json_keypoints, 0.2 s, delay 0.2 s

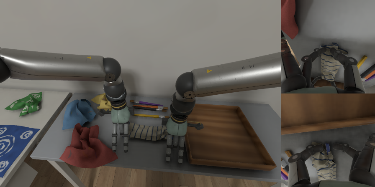R 475 -103 4, 0 0 -100, -100 4 0, 24, tips 0 -22 129, 23 103 129, 0 20 130, -23 101 130. L 486 104 21, -13 -13 -98, 99 -3 -12, 7, tips 0 14 145, 23 -102 129, 0 -11 147, -23 -102 130. Base. Camera 139 8 552, 75 7 -65, 9 -100 0
{"right": {"points": [475.3, -103.1, 124.5, 497.2, -104.1, 4.5, 453.1, -102.2, 4.5], "thumb": [0.0, -22.0, 128.7], "index": [23.0, 103.1, 128.8], "middle": [0.0, 19.8, 130.4], "ring": [-23.0, 101.3, 130.4]}, "left": {"points": [500.8, 119.9, 139.2, 499.3, 103.9, 19.5, 472.1, 104.7, 22.9], "thumb": [0.0, 13.6, 145.1], "index": [23.0, -102.5, 129.3], "middle": [0.0, -11.5, 146.7], "ring": [-23.0, -101.6, 130.2]}, "base": [0.0, 0.0, 0.000]}

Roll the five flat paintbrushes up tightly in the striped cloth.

{"right": {"points": [475.3, -103.0, 122.1, 497.3, -104.0, 2.0, 453.0, -102.2, 2.1], "thumb": [0.0, -22.1, 128.8], "index": [23.0, 103.1, 129.0], "middle": [0.0, 19.9, 130.4], "ring": [-23.0, 103.6, 128.1]}, "left": {"points": [500.9, 119.8, 138.1, 500.2, 103.8, 18.3, 471.0, 104.6, 22.0], "thumb": [0.0, 15.4, 145.1], "index": [23.0, -102.5, 129.4], "middle": [0.0, -11.6, 146.5], "ring": [-23.0, -103.1, 129.5]}}
